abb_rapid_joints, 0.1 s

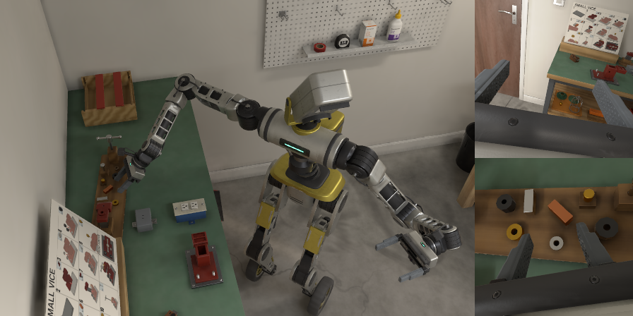R joints 74 96 -99 103 -143 42 76, 419 -591 44, 57 -42 -71, -60 -80 -1, 58. L joints -18 36 67 112 -62 80 -50, 326 445 250, 82 -57 -7, -58 -81 -4, 110. Torso joints 417. Base. Camera 1241 494 1497, -59 -38 -71, -55 84 0
T_ROB_R: MoveAbsJ [74.1,95.9,-98.7,103.2,-143.0,41.6,75.9], vmax, fine, tool0;
T_ROB_R: g_MoveTo 57.8;
T_ROB_L: MoveAbsJ [-18.3,36.1,66.9,111.8,-62.1,80.2,-50.3], vmax, fine, tool0;
T_ROB_L: g_MoveTo 110.0;
Set_torso [416.8];
Set_base [0.0,0.0,0.0];

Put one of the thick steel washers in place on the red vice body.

T_ROB_R: MoveAbsJ [74.0,95.6,-98.7,102.9,-143.1,41.4,76.0], vmax, fine, tool0;
